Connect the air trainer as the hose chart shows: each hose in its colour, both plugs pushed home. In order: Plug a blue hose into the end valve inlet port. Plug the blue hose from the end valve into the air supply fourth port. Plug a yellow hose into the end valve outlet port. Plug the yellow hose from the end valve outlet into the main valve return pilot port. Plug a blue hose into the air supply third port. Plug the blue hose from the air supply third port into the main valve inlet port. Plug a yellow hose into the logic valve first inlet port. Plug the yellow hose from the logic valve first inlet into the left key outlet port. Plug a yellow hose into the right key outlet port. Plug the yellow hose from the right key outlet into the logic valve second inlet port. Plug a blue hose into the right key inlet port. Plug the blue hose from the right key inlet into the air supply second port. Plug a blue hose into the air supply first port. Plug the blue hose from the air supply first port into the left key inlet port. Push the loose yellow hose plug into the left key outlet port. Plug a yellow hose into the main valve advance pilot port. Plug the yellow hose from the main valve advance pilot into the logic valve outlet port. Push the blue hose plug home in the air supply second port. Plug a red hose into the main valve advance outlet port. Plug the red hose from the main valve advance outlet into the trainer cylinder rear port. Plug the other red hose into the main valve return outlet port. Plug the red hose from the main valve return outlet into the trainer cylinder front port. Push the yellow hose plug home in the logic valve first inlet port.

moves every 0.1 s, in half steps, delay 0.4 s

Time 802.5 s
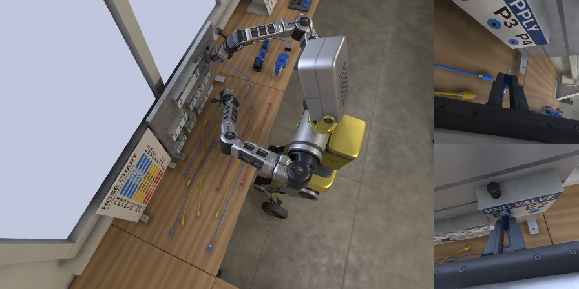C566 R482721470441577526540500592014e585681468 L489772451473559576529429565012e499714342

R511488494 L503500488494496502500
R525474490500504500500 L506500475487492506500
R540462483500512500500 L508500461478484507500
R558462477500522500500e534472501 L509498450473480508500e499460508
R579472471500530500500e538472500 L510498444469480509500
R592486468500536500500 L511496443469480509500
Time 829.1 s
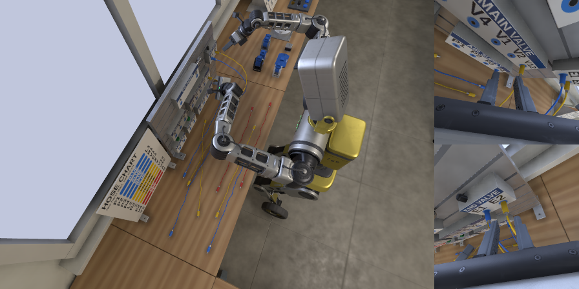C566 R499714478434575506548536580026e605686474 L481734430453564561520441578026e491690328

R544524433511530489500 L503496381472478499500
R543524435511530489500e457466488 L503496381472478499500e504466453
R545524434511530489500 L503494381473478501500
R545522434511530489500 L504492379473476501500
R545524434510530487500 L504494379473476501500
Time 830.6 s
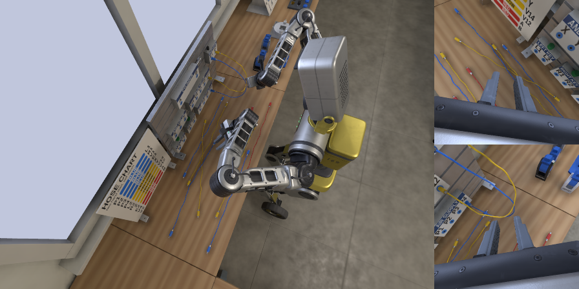C566 R529728436477577560594500535026e581668461 L484728345439577482472499596026e494668289

B500500517
L499500498 B500500534
R498500497 B500500550
B500500560
L500500497 B500500563
B500500559
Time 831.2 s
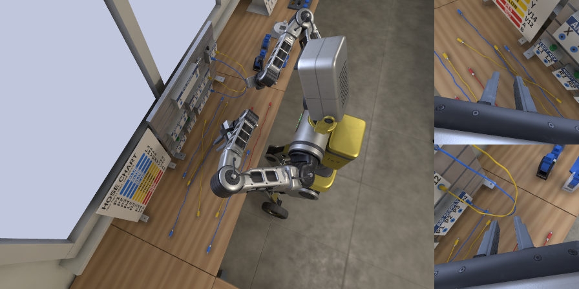C566 R528728435476577559593500537026e578668461 L484728343439577481470500595026e495668287

B500500550
B500500537
L500500503 B500500520
R501500502
R502500503 L500500503
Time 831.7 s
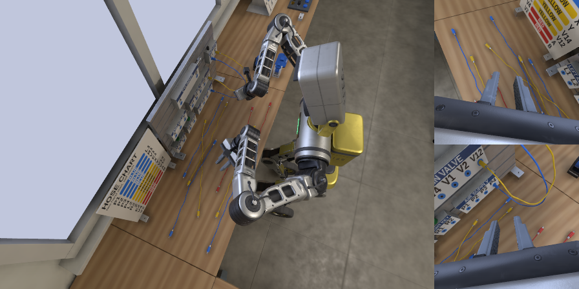C566 R510728418464577553583500556026e554667454 L487728318444577468450500587026e510668266

hold
hold
R499500498500500500503 L499502498
R498506497500502500500 L488506491500498500500
R494512492500506500500 L475514481500496500500
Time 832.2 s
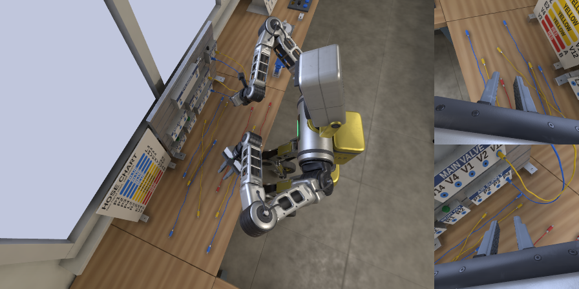C566 R505728411461577550579500562026e546667451 L489728311447577464444500583026e516668261

R485522484500510500500 L454528465500494500500
R477532475500514500500 L438540450500492500500
R470544465500518500500 L426546441500488500500
R463552460500522500500 L423548438500488500500
R462556458500524500500 L423548438500490500500
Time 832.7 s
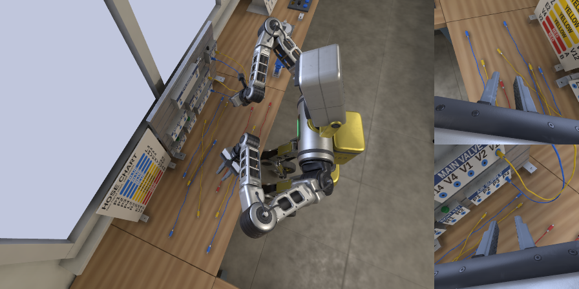C566 R505729411461577551580500560029e545668450 L487730309447577463443500582026e516670259

R461558457500524500500 L422548439501490502500
R461558454500524500500 L422548439501488502500
R461558454498524501500 L422548439500488500500e493522501
R461558457498524501500 L422546439500490500500
R461558457500526500500 L422546439500490503500
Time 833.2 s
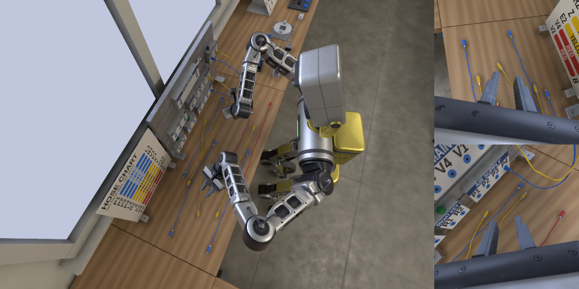C566 R496741401472577558590500544029e531674435 L468742293452577458435500576026e517679251

R463560456500526500500 L422548439500488503500
R463562456498524501500 L423550441500490500500
R468564462498522501500 L426552444500490500500
R475566469498522501500 L427556446501490502500
R483562478501520502500 L434564452501490502500
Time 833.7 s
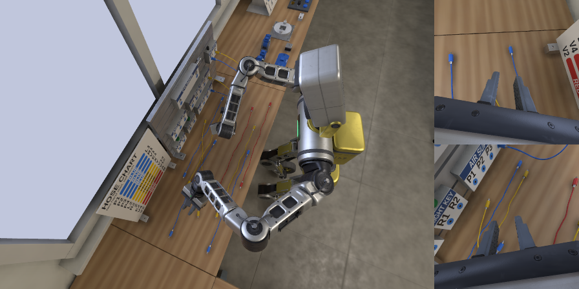C566 R486757389487577563598499521029e520688415 L446755276456577453427500568026e515687252

R489552489501516502500 L448568462501490502500
R493536495498510501500 L468558479501492502500
R499520498498504501500 L485540494
R500510500 L496520501
R500502500500500500500 L498506504500500500500
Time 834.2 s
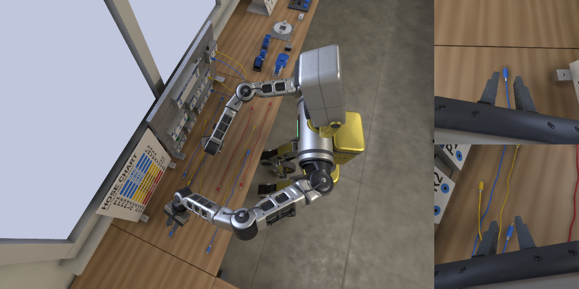C566 R478773380500577564600499500029e518705397 L428769261461577449420501560026e508700261

R500500500 L500502503
hold
L500500500
hold
R500504500
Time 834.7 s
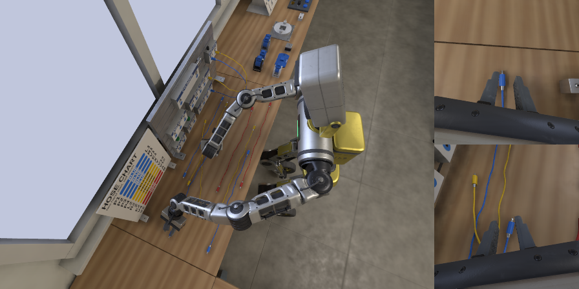C566 R478780379504577564600500493029e519710393 L422780257464577447417500557026e505708268

R499512498
R500522497500502500500
R500532497
R499532498
R500526500
R500516500
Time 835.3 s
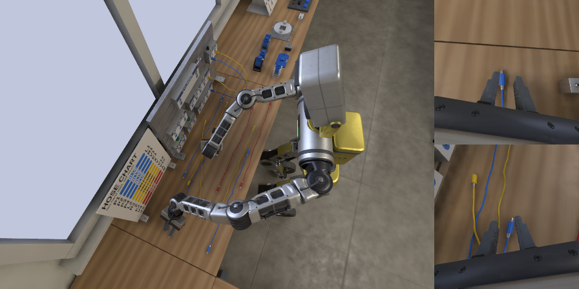C566 R477781379504577564600500493029e519710393 L422780257464577447417500557026e505708268

hold
R500508500499500498471
hold
hold
hold
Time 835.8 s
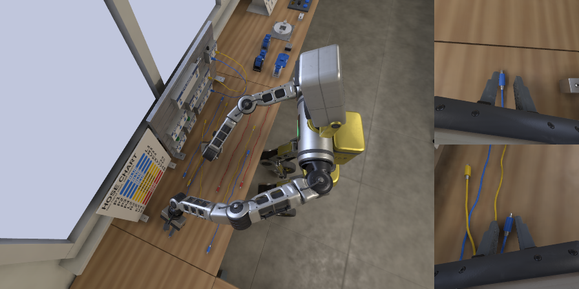C566 R477788378505576564600500492029e520715390 L422780257464577447417500556026e505708268

hold
hold
R506498498
R509490498
R512488496
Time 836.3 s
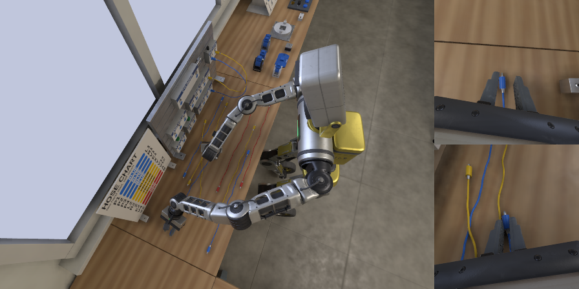C566 R477788378504576565600501492011e520715389 L422780257464577447417500556026e505708268

R517494492
R512504493
R506510498500500500510
R502508499500500500506
hold
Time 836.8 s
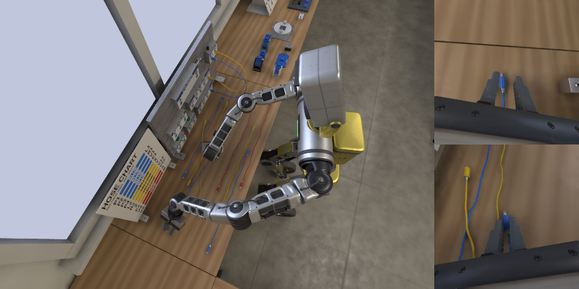C566 R479786377505577564600500492011e520714391 L422780257464577447417500557026e505708268

hold
hold
R500504500
R500508500
hold
hold
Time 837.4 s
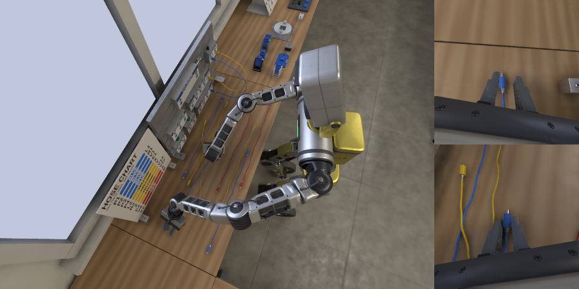C566 R480787377505577564600500492017e520714391 L422780257464577447417500556026e505708268

hold
R500502500500500500483
hold
hold
hold
hold
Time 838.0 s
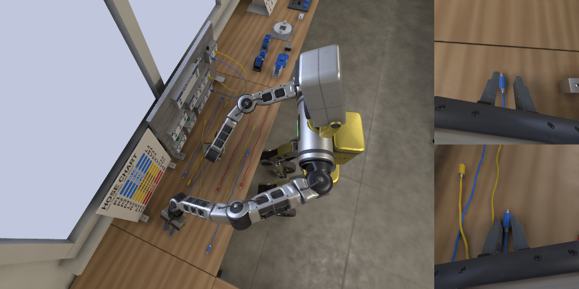C566 R480788377505577564600500492017e520715391 L422780257464577447417500556026e505708268

hold
L501508502500498500500
L504516505
L505526506500496500500
L504532505498496501500
L502530503
L501522502500498500500
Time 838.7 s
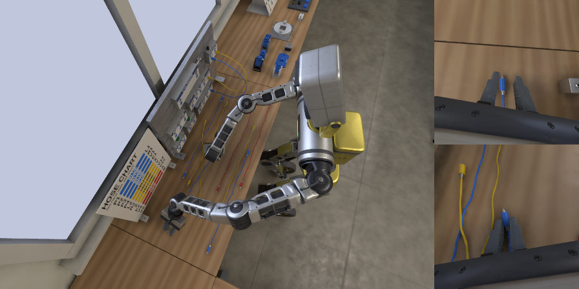C566 R480788377505577564600500492011e520715391 L422781257464577447417500556026e505708268

hold
hold
L500502500500500500473
hold
hold
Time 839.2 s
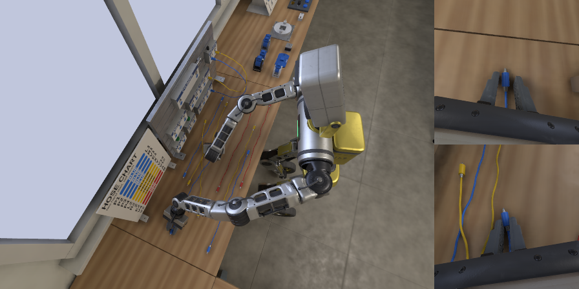C566 R480788377505577564600500492011e520715391 L423788258466576445416500554026e505713272

hold
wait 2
R499490498 L502490503500502500500
R498478497500496500500 L506474513503504500500
R495462504502488499500 L509452534507510502500
R497454512503482495500 L516440556512518503500
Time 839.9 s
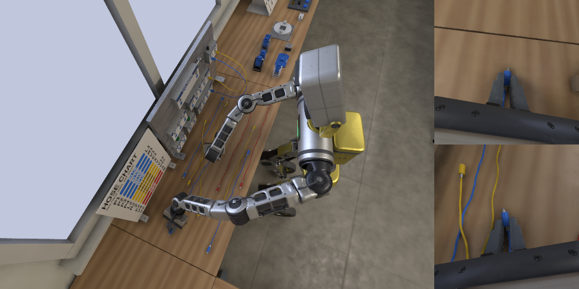C566 R480788377505577564600500492011e520715391 L423788258465576445416500554011e504714272

R499460524502478493500 L522436574515524503500
R499470531502478493500 L525438587517526505500
R500478538505478493500 L525444597517526505500e511454479
R502484542505478493500 L528450600517526505500
R503490546503478495500 L529454602515526503500
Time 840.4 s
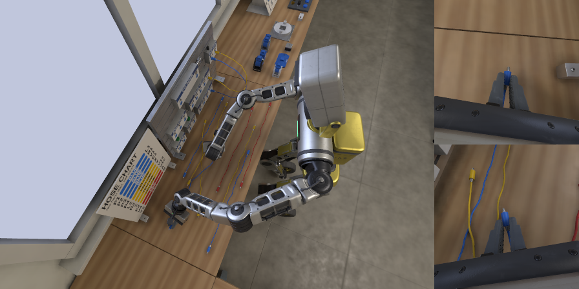C566 R480782377502576565600499499011e519709394 L425781264461578450419497558011e506704265

R504494548503478495500 L528454603517528505500
R504496548505476493500 L529456605517528505500
R504496548504476492500 L530458603517526505500
R506498549502476493500 L530458603517526505500
R506498549503476495500 L530458603517528505500
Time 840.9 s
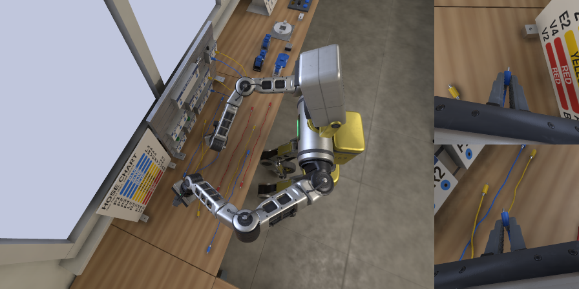C566 R480775387492574567598492520011e518701406 L432766289448581474436483575011e510693258

R504496548505476493500 L532458605518528504500e495482517
R503496549505476493500 L532458605518528504500
R504498550505476493500 L533456604517526505500
R504498548502476493500e520488551 L533456604517526505500
R506498546502476493500e524500560 L532456602517528505500
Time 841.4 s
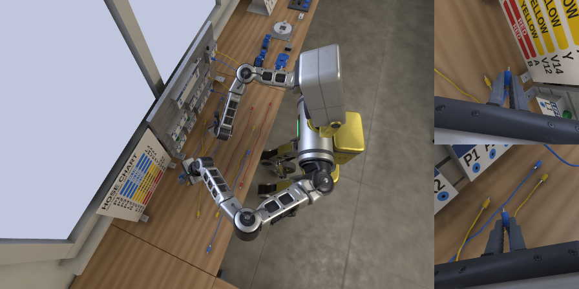C566 R481774402480572566589485543011e520695419 L441752320440580503460467586011e510689259

R504498548503476495500e527506560 L532456602517528505500
R504498548505476493500e531508562 L533456604517526505500
R506498546505476493500e534508560 L533454604517526505500
R506498546503476495500e539506559 L535456602517528505500
R504498548503476495500e540500555 L535456602517528505500
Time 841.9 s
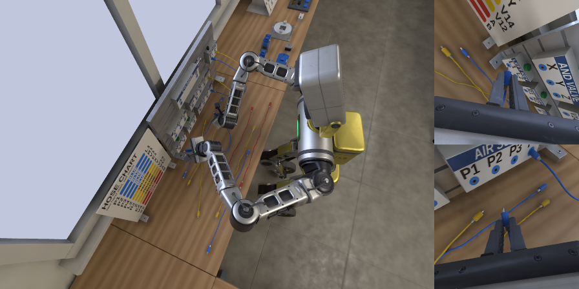C566 R482774415469572562575478562011e525692433 L450740349442575531485452586011e507685266

R504498548505476493500e542502551 L535454602517526505500
R506498546505478493500e546506553 L536454601517526505500
R506496543503478495500e547502547 L534456595517526505500
R505498539503480495500e546502543 L530460583515524503500
R502500529502486496500e533506530 L521474560510516503500
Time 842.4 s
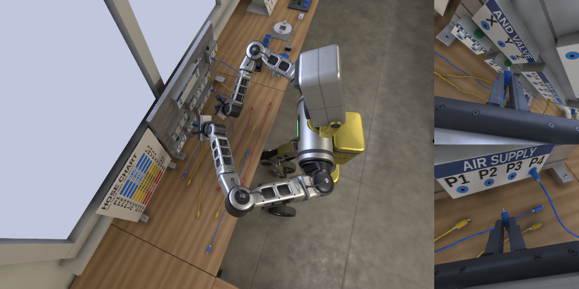C566 R483773426460571557559473576011e535693449 L458729375449567554506440580011e504684277

R501498517502492499500e524510521 L514482537507510502500
R501498507502496499500e510506510 L506492518
hold
hold
hold
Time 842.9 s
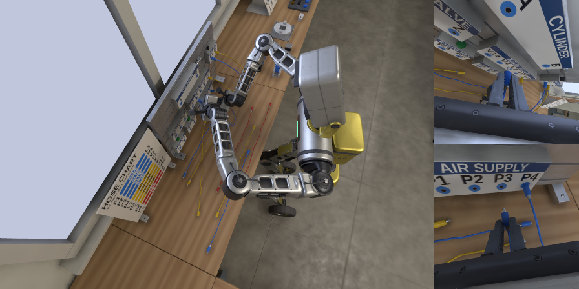C566 R485773439453572550540467585011e546694461 L467717401462556574527430567011e503684290

R488500507499500498500
R474502513498500497500
R468502515
R468500515
R471500512
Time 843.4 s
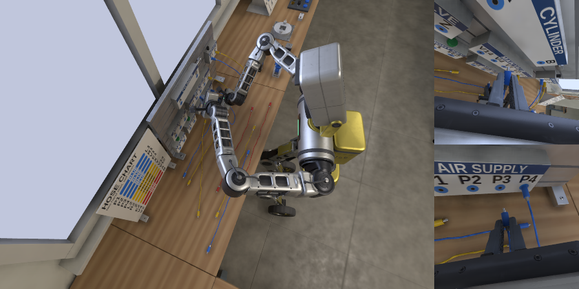C566 R485772440452572550538466586011e547695462 L468716404463554575528429565011e502683291

R477500510
R481500508
R483500508
R483500508
R479500509
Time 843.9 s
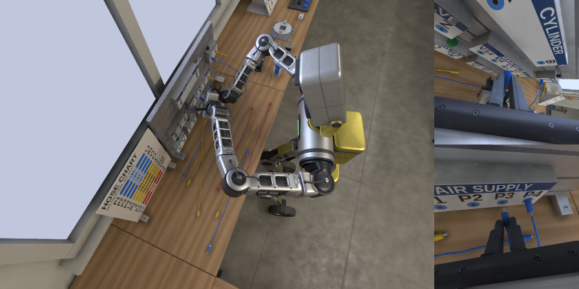C566 R477773443453573549538466586011e546695461 L468716404463554575528429565011e502683291

R474500513
R470496513501500504500
R470496513
R476494511
R488494504
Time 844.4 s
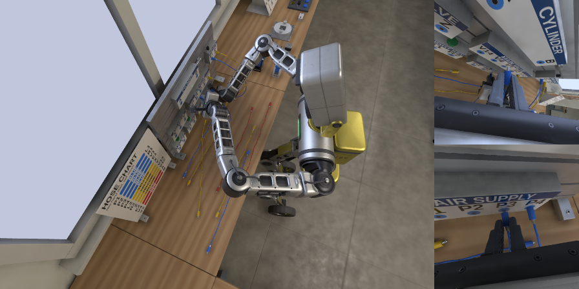C566 R474773445455574549538466586011e545695460 L469716404463554575528429565011e502683291

R497494500
R499494498
hold
hold
R502494499
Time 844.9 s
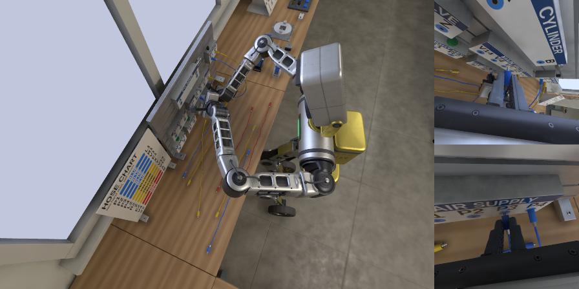C566 R473773445456575549538466586011e544696459 L468716404463554575528429565011e502683291

R503494498
R503496498
hold
hold
R515496493
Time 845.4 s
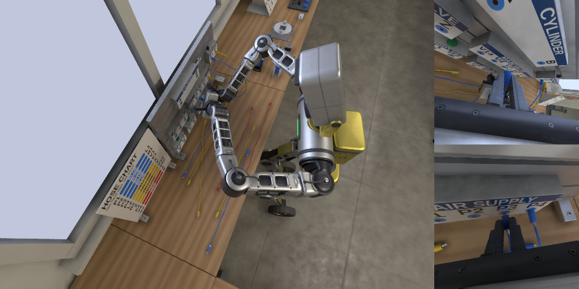C566 R473773445454574549538466586011e544696460 L468716404463554575528429565011e502683291

R527496486
R541498481
R552504479
R546502481
R532500485
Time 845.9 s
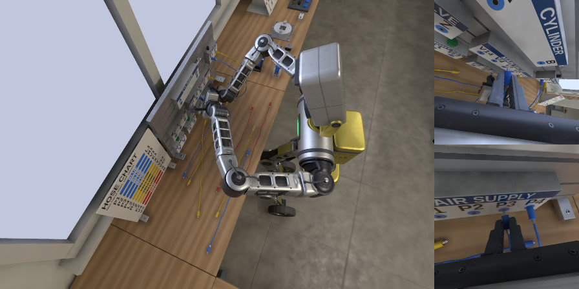C566 R474773445453574549538466586011e545696460 L468716404463554575528429565011e502683291

R517502492
hold
hold
hold
R482500509496504488500
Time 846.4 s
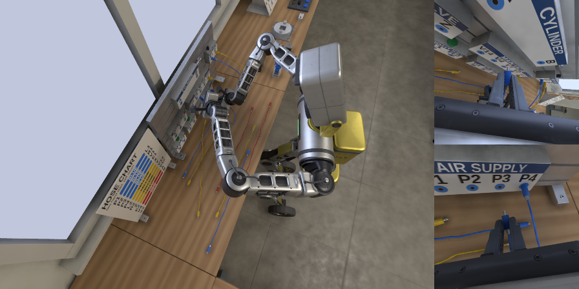C566 R485772440453573549538466586011e548696462 L468716404463554575528429565011e502683291

R462500517491508479500
R458498518493506485500
R464498516
R471498512
R476498509
R481500508
